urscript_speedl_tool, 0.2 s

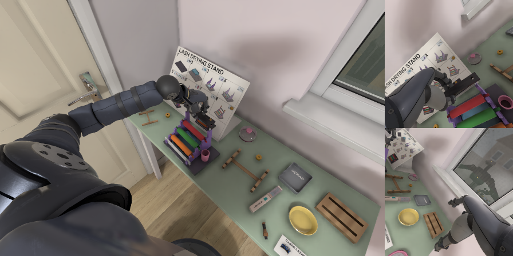R 454 475 20, 8 94 33, 21 -34 92, 96, tips 15 -12 123, 24 105 125, 7 107 126, -10 40 65, -21 39 60. L 26 525 489, 5 100 5, -75 7 -66, 17, tips 15 -31 124, 24 -63 125, 6 -63 125, -10 -42 56, -22 -42 51. Base. Head 33 51. Camera 703, 0 78 62, 100 0 0

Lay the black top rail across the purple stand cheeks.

speedl(in_tool([0.000, 0.000, 0.000, 0.00, 0.00, 0.00]), a=5) # right
rq_move(0) # right
set_thumb([0.000, 0.000, 0.000]) # right
set_index([0.000, 0.000, 0.000]) # right
set_middle([0.000, 0.000, 0.000]) # right
set_ring([0.000, 0.000, 0.000]) # right
set_little([0.000, 0.000, 0.000]) # right
speedl(in_tool([-0.003, -0.001, 0.001, 0.00, -0.03, -0.02]), a=5) # left
rq_move(249) # left
set_thumb([0.000, 0.000, 0.000]) # left
set_index([0.000, 0.000, 0.000]) # left
set_middle([0.000, 0.000, 0.000]) # left
set_ring([0.000, 0.000, 0.000]) # left
set_little([0.000, 0.000, 0.000]) # left
set_base([0.000, 0.000, 0.00])
set_head([0.00, 0.00])
